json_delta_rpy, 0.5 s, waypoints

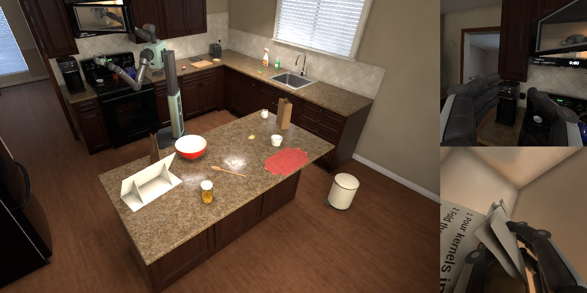R 903 -323 1826, 94 -8 33, -21 64 74, 0, tips 0 -7 143, 23 -4 145, 0 11 150, -23 -6 144. L 531 440 1468, 88 -40 26, -42 -91 1, 46, tips 0 33 145, 23 -31 146, 0 -32 147, -23 -31 146. Base. Camera -1271 2949 2303, 15 -80 -59, -98 -18 0

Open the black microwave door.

{"right": {"position": {"x": -1.0, "y": 3.0, "z": 1.6}, "rotation": {"roll": 0.0, "pitch": 0.1, "yaw": 0.0}, "thumb": {"thumb_x": 0.0, "thumb_y": 8.3, "thumb_z": -3.9}, "index": {"index_x": 0.0, "index_y": -2.4, "index_z": -1.2}, "middle": {"middle_x": 0.0, "middle_y": -17.4, "middle_z": -7.2}, "ring": {"ring_x": 0.0, "ring_y": -0.9, "ring_z": -0.6}}, "left": {"position": {"x": -0.7, "y": 1.8, "z": -0.4}, "thumb": {"thumb_x": 0.0, "thumb_y": 0.4, "thumb_z": 0.1}, "index": {"index_x": 0.0, "index_y": -0.5, "index_z": 0.0}, "middle": {"middle_x": 0.0, "middle_y": -0.3, "middle_z": -0.1}, "ring": {"ring_x": 0.0, "ring_y": -0.1, "ring_z": 0.0}}, "base": {"forward": -0.1, "left": -0.1, "turn_left": 0.0}}
